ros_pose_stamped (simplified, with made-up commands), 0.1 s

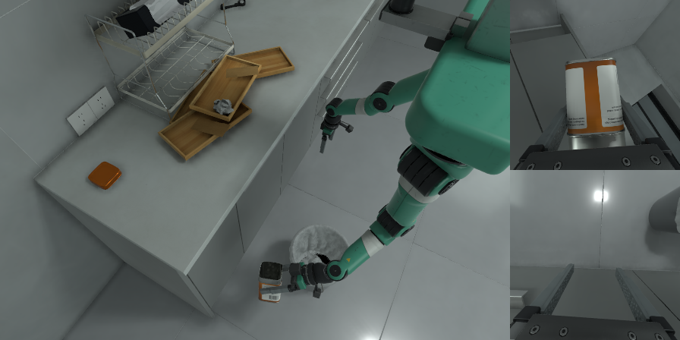R 357 -245 435, 0 0 -100, 0 100 0, 80. L 243 463 535, 75 52 -41, -35 84 42, 73. Base. Camera 77 720 1672, 33 -45 -83, -83 -55 -3
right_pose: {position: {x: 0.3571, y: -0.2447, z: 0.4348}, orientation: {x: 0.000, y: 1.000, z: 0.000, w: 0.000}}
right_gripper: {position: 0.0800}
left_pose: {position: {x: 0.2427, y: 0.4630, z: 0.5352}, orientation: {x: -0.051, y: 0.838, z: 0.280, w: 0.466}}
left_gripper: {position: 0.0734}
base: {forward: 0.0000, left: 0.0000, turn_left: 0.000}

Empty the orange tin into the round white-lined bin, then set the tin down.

right_pose: {position: {x: 0.3572, y: -0.2445, z: 0.4348}, orientation: {x: 0.000, y: 1.000, z: 0.000, w: 0.000}}
left_pose: {position: {x: 0.2690, y: 0.4919, z: 0.5901}, orientation: {x: -0.023, y: 0.837, z: 0.256, w: 0.483}}
left_gripper: {position: 0.0635}
base: {forward: 0.0000, left: 0.0001, turn_left: 0.000}
